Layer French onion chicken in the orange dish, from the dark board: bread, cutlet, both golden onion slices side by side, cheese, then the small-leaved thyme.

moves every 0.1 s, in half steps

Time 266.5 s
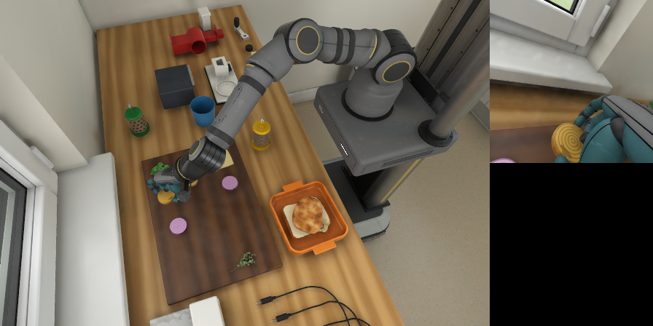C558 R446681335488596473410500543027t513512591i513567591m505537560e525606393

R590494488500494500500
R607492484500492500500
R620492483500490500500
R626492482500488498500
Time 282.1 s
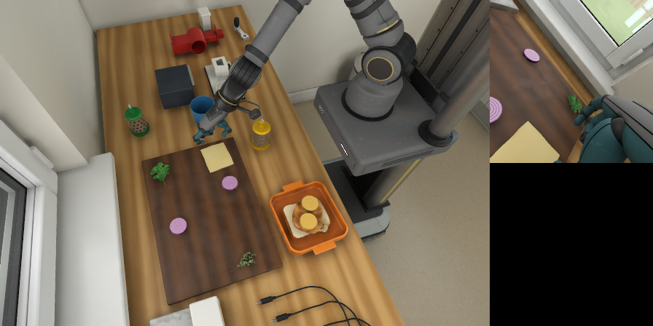C558 R474672376501600500409501458034t513508593i513571594m505537562e547578426

R485530494t500509498i500492498
R482542491t501512498i501489498
R482544491t500507499i500498500
R482542491t501510497i502491497m500500498
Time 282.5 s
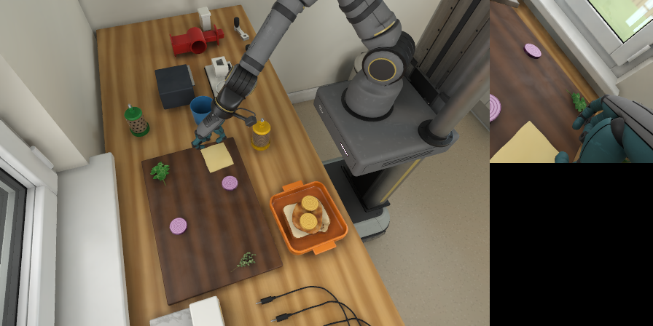C558 R472679374502600500409502458020t514517591i514563592m505537562e542581423

R482542491500502500500t500500499i501496500m500500501
R482544491t500499500m500500501e468532494
R485544492t500498501m500500501e469534500
R489544495t500503499i500495498m500500499
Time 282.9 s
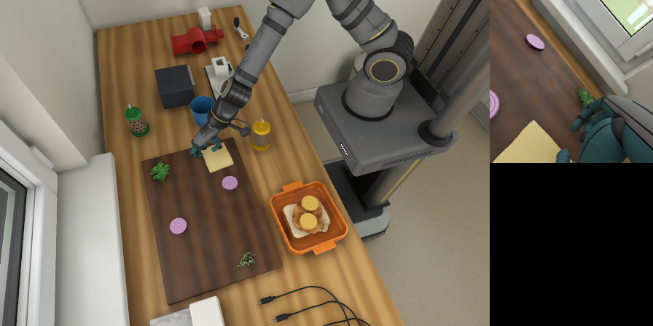C558 R469687373502600500409502459017t514518590i514559592m505536563e536587422

R494544499t501512496i502488494m500500497
R498542500t500501500i499501500m501500500
R498538500i499505502m500500501
R498524501
